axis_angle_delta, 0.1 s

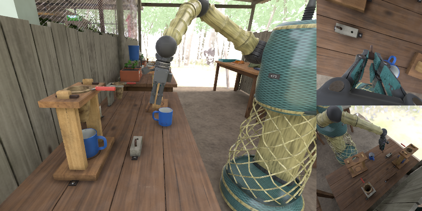R 885 -96 949, 15 -10 -98, -45 -89 2, 15. Base. Camera 1170 537 1187, -40 -84 -36, -91 42 2

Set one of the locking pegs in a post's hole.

position: -3.2 -1.9 1.9; rotation: -0.52 -0.85 -0.06 8.7; gripper: 0.8
base: 0.0 0.0 0.0
